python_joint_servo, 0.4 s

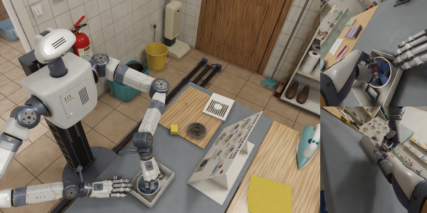R joints 32 66 -67 120 24 -15 35, 467 -155 -7, 30 30 -91, 64 64 42, 30, tips 55 104 74, 26 143 96, 4 154 102, -17 147 94, -40 123 85. L joints 77 19 -86 90 54 -61 42, 587 -47 68, 0 1 -100, -82 58 1, 15, tips 16 -33 124, 24 -62 126, 6 -63 125, -10 -40 61, -21 -39 55. Torso joints 666. Base. Camera 922 -442 1156, -39 56 -74, 81 58 2
right.servo_j([0.565, 1.152, -1.169, 2.091, 0.413, -0.264, 0.611])
right.gripper.move(0.030)
right.move_thumb(0.055, 0.104, 0.074)
right.move_index(0.026, 0.143, 0.096)
right.move_middle(0.004, 0.154, 0.102)
right.move_ring(-0.017, 0.147, 0.094)
right.move_little(-0.040, 0.123, 0.085)
left.servo_j([1.337, 0.337, -1.507, 1.578, 0.937, -1.059, 0.731])
left.gripper.move(0.015)
left.move_thumb(0.016, -0.033, 0.124)
left.move_index(0.024, -0.062, 0.126)
left.move_middle(0.006, -0.063, 0.125)
left.move_ring(-0.010, -0.040, 0.061)
left.move_little(-0.021, -0.039, 0.055)
torso.move(0.666)
base.move(0.000, 0.000, 0.000)

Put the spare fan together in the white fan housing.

right.servo_j([0.607, 1.145, -1.213, 2.081, 0.455, -0.297, 0.591])
right.gripper.move(0.015)
right.move_thumb(0.056, 0.104, 0.074)
right.move_index(0.025, 0.140, 0.100)
right.move_middle(0.005, 0.146, 0.111)
right.move_ring(-0.016, 0.144, 0.098)
right.move_little(-0.041, 0.124, 0.084)
left.servo_j([1.335, 0.329, -1.456, 1.344, 1.563, -0.948, -0.360])
left.gripper.move(0.001)
left.move_thumb(0.015, -0.044, 0.121)
left.move_index(0.023, -0.056, 0.124)
left.move_middle(0.006, -0.058, 0.123)
left.move_ring(-0.010, -0.041, 0.057)
left.move_little(-0.021, -0.040, 0.053)
torso.move(0.665)
